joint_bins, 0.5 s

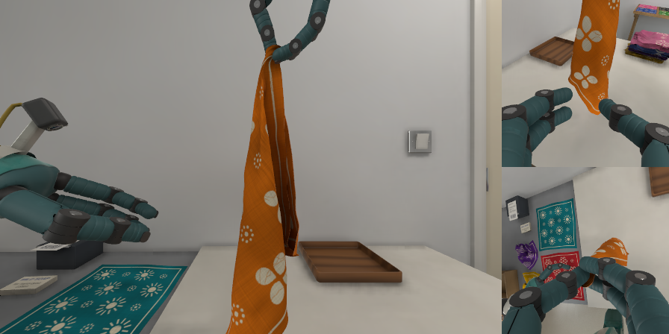R joints 118 57 -57 100 -74 89 -6, 442 -34 1256, 32 34 -89, -6 -92 -38, 0, tips 0 -4 143, 12 2 144, -12 7 146. L joints 89 97 -93 136 -28 7 -157, 396 128 1034, 37 -82 -44, -91 -42 1, 28, tips 0 23 146, 12 -22 147, -12 -22 147. Torso joints 473. Base. Head 0 0. Camera 198 0 1098, 100 0 0, 0 -100 0

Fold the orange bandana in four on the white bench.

125 126 133 128 124 132 69 0 128 128 128 128 128 128 128 128 128 116 127 129 139 124 101 125 53 128 128 128 128 128 128 128 128 128 128 128 128 128 128 128
